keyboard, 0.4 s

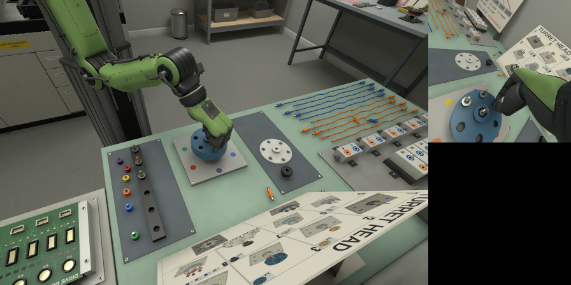R 26 423 379, 0 100 0, 84 0 -54, 1, tips 16 35 124, 16 57 126, 6 45 63, -10 43 56. Base. Camera 1365, 4 74 67, 100 -5 0

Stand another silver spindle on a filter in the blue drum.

> a24 r20 s8 e4 z7 thumb 0 -4 0 index -1 6 0 middle 0 -3 3 ring 0 -2 6
